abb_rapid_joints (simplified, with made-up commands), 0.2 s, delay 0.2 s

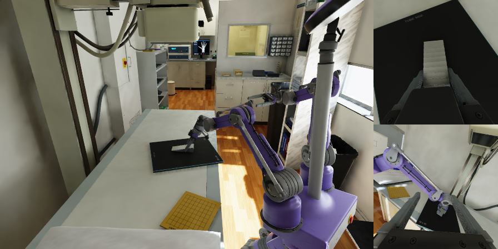R joints 39 0 109 89 109 67, 369 -207 389, 34 94 -7, 91 -31 25, 80. L joints -15 46 110 -30 68 67, 671 98 45, 36 36 -86, 70 -71 0, 60. Torso joints 285. Camera -346 917 775, 71 -58 -39, -63 -77 -1
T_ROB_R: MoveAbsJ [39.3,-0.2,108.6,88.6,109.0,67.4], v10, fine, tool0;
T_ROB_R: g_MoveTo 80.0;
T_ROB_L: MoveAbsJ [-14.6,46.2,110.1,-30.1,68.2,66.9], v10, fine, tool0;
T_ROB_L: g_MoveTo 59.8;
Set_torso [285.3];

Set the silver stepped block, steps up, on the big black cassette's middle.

T_ROB_R: MoveAbsJ [39.3,-0.1,108.6,88.6,108.9,67.4], v10, fine, tool0;
T_ROB_L: MoveAbsJ [-14.5,47.8,111.2,-29.6,68.6,66.5], v40, fine, tool0;
T_ROB_L: g_MoveTo 79.9;
